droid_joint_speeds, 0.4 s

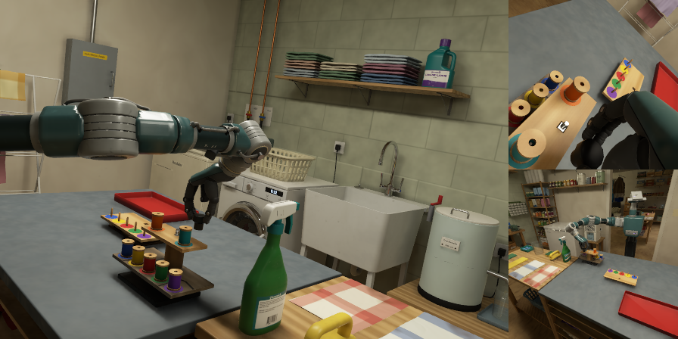R joints 106 45 -113 47 143 -95 -97, 600 -318 179, -1 0 -100, -14 99 0, 26, tips 14 26 124, 24 66 125, 7 68 125, -10 43 56, -22 42 51. Torso joints 677. Base. Camera -45 -1072 454, 72 68 -15, 69 -71 15

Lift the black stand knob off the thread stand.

[0.10, 0.36, -0.03, 0.50, -0.25, 0.95, 1.22, 0.89, 0.000, 0.000, 0.000, 0.000, 0.000, 0.000, 0.000, 0.000, 0.000, 0.000, 0.000, 0.000, 0.000, 0.000, 0.000, 0.000, 0.000, 0.000, 0.000]
